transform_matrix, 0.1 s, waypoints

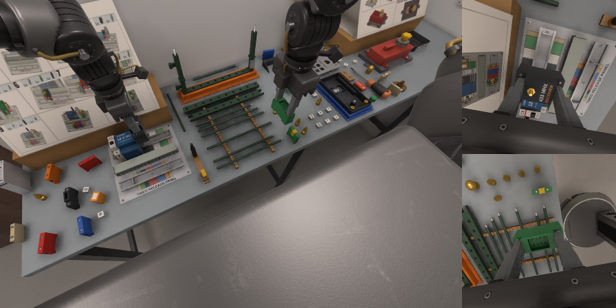R 389 -331 978, 0 -1 -100, -100 0 0, 47. L 569 69 914, -1 0 -100, -100 -1 1, 44. Base. Camera 109 -30 1388, 43 -21 -88, -44 -90 0
right matrix: -0.004 -1.000 0.000 0.389 -1.000 0.004 -0.005 -0.331 0.005 0.000 -1.000 0.978; gripper: 0.047
left matrix: 0.007 -1.000 -0.006 0.569 -1.000 -0.007 0.004 0.069 -0.004 0.006 -1.000 0.914; gripper: 0.044
base: 0.000 0.000 0.000

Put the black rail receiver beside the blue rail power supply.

right matrix: -0.005 -1.000 -0.001 0.390 -1.000 0.005 0.000 -0.330 0.000 0.001 -1.000 0.978; gripper: 0.034
left matrix: 0.003 -1.000 0.000 0.569 -1.000 -0.003 -0.003 0.070 0.003 0.000 -1.000 0.875; gripper: 0.031
